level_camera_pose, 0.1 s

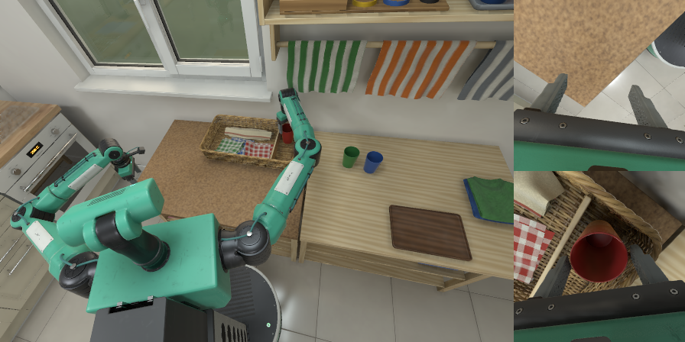R 67 929 956, 0 100 0, 87 0 49, 82. L -655 854 626, 0 100 1, 31 1 -95, 84. Base. Camera 1038, -9 80 59, 99 11 0
R517732489500600500587500549082 L336714407500600501531501405084 B500500500

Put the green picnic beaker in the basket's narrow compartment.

R517726489500600500587500549086
